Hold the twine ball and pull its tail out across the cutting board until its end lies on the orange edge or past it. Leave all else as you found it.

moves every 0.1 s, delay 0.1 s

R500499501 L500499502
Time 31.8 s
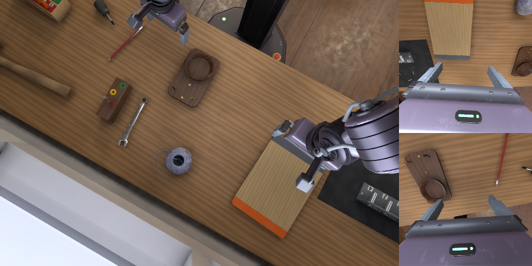C583 R477680344500600500421500561110e507641428 L556657257500600500421500561110e618574294

B501503500
R500500502 B502509500
B504518500
B507527501
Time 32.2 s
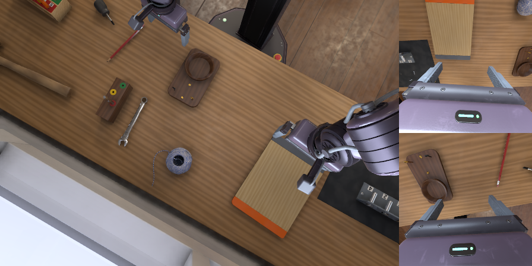C583 R478680342500600500421500561110e508641427 L557656256500600500421500561110e619574292

B509535501
B510542501
R502499499 B511547501
B512551501
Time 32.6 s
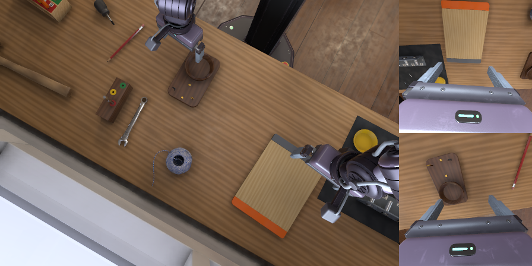C583 R491680326500600500420500560110e521641411 L571657240500600500420500560110e632574276

B513553501
B513554501
B513554501
B513552501
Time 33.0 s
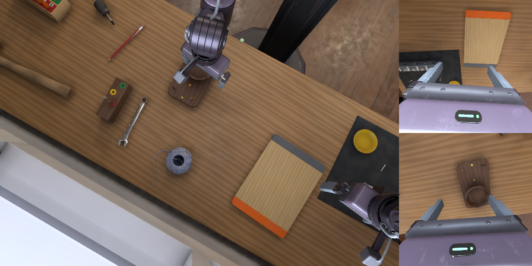C583 R507680307500600500420500560110e537641391 L587657220500600500420500560110e648574258

B512549501
B510543501
B509537501
B507530501
